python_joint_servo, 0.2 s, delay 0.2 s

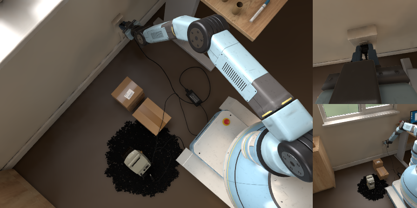R joints 18 98 20 56 -7 -22 -22, 1064 -100 392, 79 -1 -62, -1 -100 1, 20. Camera 538 281 1764, 7 -12 -99, -76 -65 2
arm.servo_j([0.314, 1.714, 0.352, 0.973, -0.118, -0.389, -0.386])
arm.gripper.move(0.020)

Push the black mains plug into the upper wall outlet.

arm.servo_j([0.306, 1.739, 0.362, 0.911, -0.131, -0.368, -0.380])
arm.gripper.move(0.000)
